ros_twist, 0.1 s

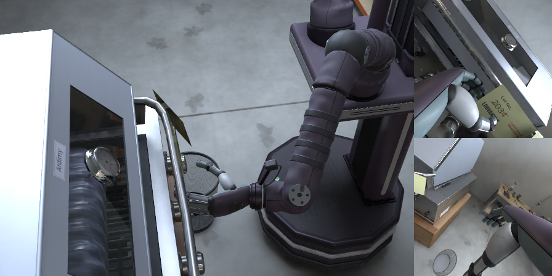R 533 -15 1275, 0 0 -100, 100 0 0, 114, tips 15 -24 137, 21 109 141, 4 109 141, -13 110 136, -28 111 118. L 644 549 1092, 65 -76 -1, -76 -65 3, 60, tips 15 -5 140, 21 -79 140, 4 -80 140, -12 -81 136, -27 -83 121. Camera 725 1385 2099, -10 -68 -73, -99 16 -1

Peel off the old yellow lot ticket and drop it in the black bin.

right_twist: {linear: {x: 0.000, y: 0.000, z: 0.000}, angular: {x: 0.00, y: 0.00, z: 0.00}}
right_gripper: {position: 0.114}
right_thumb: {thumb_x: 0.000, thumb_y: 0.000, thumb_z: 0.000}
right_index: {index_x: 0.000, index_y: 0.000, index_z: 0.000}
right_middle: {middle_x: 0.000, middle_y: 0.000, middle_z: 0.000}
right_ring: {ring_x: 0.000, ring_y: 0.000, ring_z: 0.000}
right_little: {little_x: 0.000, little_y: 0.000, little_z: 0.000}
left_twist: {linear: {x: 0.011, y: -0.039, z: -0.010}, angular: {x: 0.00, y: 0.00, z: 0.00}}
left_gripper: {position: 0.060}
left_thumb: {thumb_x: 0.000, thumb_y: 0.000, thumb_z: 0.000}
left_index: {index_x: 0.000, index_y: 0.000, index_z: 0.000}
left_middle: {middle_x: 0.000, middle_y: 0.000, middle_z: 0.000}
left_ring: {ring_x: 0.000, ring_y: 0.000, ring_z: 0.000}
left_little: {little_x: 0.000, little_y: 0.000, little_z: 0.000}
